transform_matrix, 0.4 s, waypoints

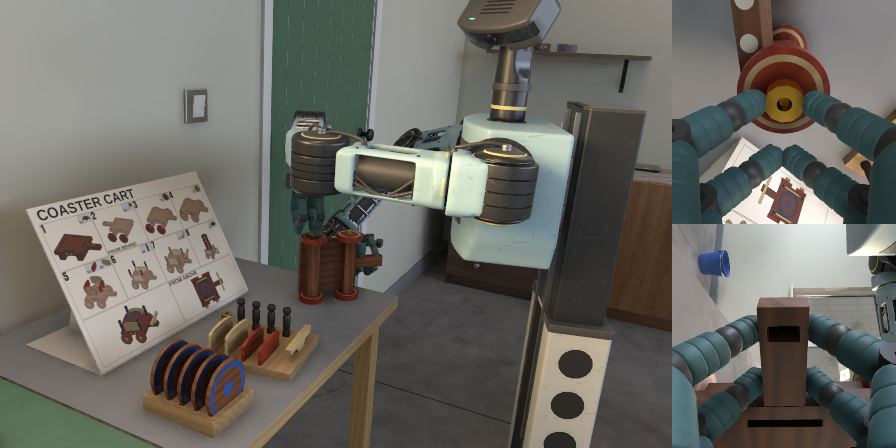R 308 -192 76, -51 86 0, 1 0 100, 19, tips 18 -18 130, 19 18 130, -19 18 130, -19 -18 130. L 434 -91 171, -1 0 -100, -47 88 0, 19, tips 18 17 130, 19 -17 131, -19 -7 128, -19 6 128. Base. Camera 157 1051 533, 17 -94 -28, -98 -20 5
right matrix: -0.863 0.006 -0.506 0.308 -0.506 -0.001 0.863 -0.192 0.005 1.000 0.004 0.076; gripper: 0.019; thumb: 0.018 -0.018 0.130; index: 0.019 0.018 0.130; middle: -0.019 0.018 0.130; ring: -0.019 -0.018 0.130
left matrix: -0.882 -0.471 -0.006 0.434 -0.471 0.882 0.001 -0.091 0.005 0.004 -1.000 0.171; gripper: 0.019; thumb: 0.018 0.017 0.130; index: 0.019 -0.017 0.131; middle: -0.019 -0.007 0.128; ring: -0.019 0.006 0.128
base: 0.000 0.000 0.000

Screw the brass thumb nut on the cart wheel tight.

right matrix: -0.862 0.006 -0.507 0.308 -0.507 -0.001 0.862 -0.192 0.005 1.000 0.004 0.077; gripper: 0.004; thumb: 0.018 0.006 0.119; index: 0.019 -0.021 0.105; middle: -0.019 -0.021 0.104; ring: -0.019 0.021 0.105
left matrix: -0.886 -0.463 -0.003 0.434 -0.463 0.886 0.001 -0.090 0.002 0.003 -1.000 0.171; gripper: 0.034; thumb: 0.018 0.025 0.131; index: 0.019 -0.024 0.132; middle: -0.019 -0.022 0.131; ring: -0.019 0.022 0.130
